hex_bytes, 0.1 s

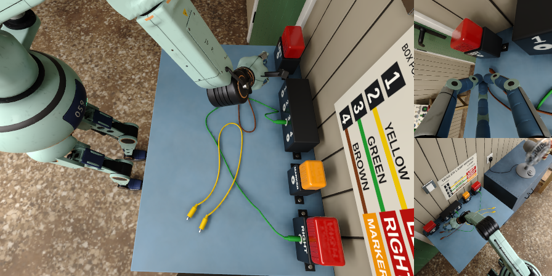R 170 545 472, 49 51 71, -31 86 -40, 3, tips 0 -9 147, 9 5 147, -8 5 147. Base. Camera 628, 0 92 39, 100 0 0

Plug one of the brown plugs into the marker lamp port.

7C987781D7B98287EED1C800800800800800800800800800800800800
